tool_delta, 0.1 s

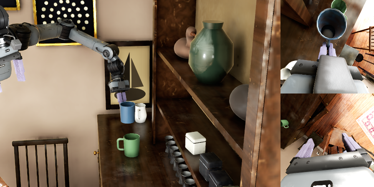R -421 362 1202, 11 99 4, -46 8 -88, 94. L -90 690 1898, 19 87 -45, -92 0 -40, 10. Base. Camera 873, 0 31 95, 100 0 0

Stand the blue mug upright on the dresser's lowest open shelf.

R500500500 L546512489505501490491 B500500500
